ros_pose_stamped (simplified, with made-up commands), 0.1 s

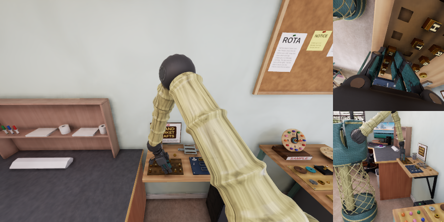R 663 -176 38, -10 -36 -93, 97 -25 -1, 27. Base. Camera 139 -24 728, 88 -24 -41, -26 -96 0
pose: {position: {x: 0.6626, y: -0.1760, z: 0.0382}, orientation: {x: 0.775, y: 0.603, z: -0.152, w: 0.115}}
gripper: {position: 0.0268}
base: {forward: 0.0000, left: 0.0000, turn_left: 0.000}

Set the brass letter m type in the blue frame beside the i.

pose: {position: {x: 0.6626, y: -0.1762, z: 0.0382}, orientation: {x: 0.775, y: 0.603, z: -0.152, w: 0.115}}
gripper: {position: 0.0088}
